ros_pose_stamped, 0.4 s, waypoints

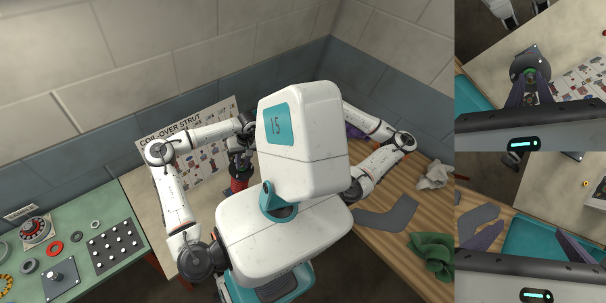R 361 -394 1028, 0 0 -100, 91 42 0, 128. L 362 -62 1041, 0 0 -100, 20 98 0, 25. Base. Camera -102 238 1856, 54 -27 -80, -42 -91 2
right_pose: {position: {x: 0.3610, y: -0.3940, z: 1.0276}, orientation: {x: 0.539, y: 0.842, z: -0.001, w: 0.002}}
right_gripper: {position: 0.1278}
left_pose: {position: {x: 0.3620, y: -0.0625, z: 1.0412}, orientation: {x: 0.099, y: 0.995, z: 0.002, w: 0.000}}
left_gripper: {position: 0.0251}
base: {forward: 0.0000, left: 0.0000, turn_left: 0.000}

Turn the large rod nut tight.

right_pose: {position: {x: 0.3610, y: -0.3936, z: 1.0276}, orientation: {x: 0.539, y: 0.842, z: -0.001, w: 0.002}}
left_pose: {position: {x: 0.3621, y: -0.0624, z: 1.0420}, orientation: {x: 0.457, y: 0.889, z: 0.001, w: 0.000}}
left_gripper: {position: 0.0141}
base: {forward: 0.0000, left: 0.0001, turn_left: 0.000}
